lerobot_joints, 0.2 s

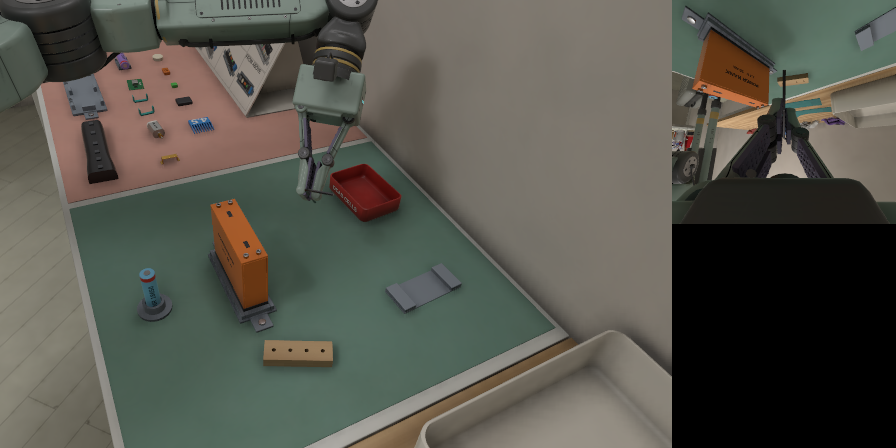R joints -44 95 87 64 40 107 101, 745 -8 152, -46 -57 -68, 77 -64 1, 2. Torso joints 600. Base. Camera 499 -463 551, 40 63 -66, 88 -47 9
{"j1.pos": -43.7, "j2.pos": 94.8, "j3.pos": 87.1, "j4.pos": 63.6, "j5.pos": 40.2, "j6.pos": 107.1, "j7.pos": 100.6, "grip.pos": 2, "t1.pos": 599.5, "forward.pos": 0.0, "left.pos": 0.0, "turn_left.pos": 0.0}

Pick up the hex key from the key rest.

{"j1.pos": -60.1, "j2.pos": 88.1, "j3.pos": 83.7, "j4.pos": 76.7, "j5.pos": 28.3, "j6.pos": 99.3, "j7.pos": 88.6, "grip.pos": 0, "t1.pos": 599.7, "forward.pos": -0.2, "left.pos": 0.0, "turn_left.pos": 0.0}
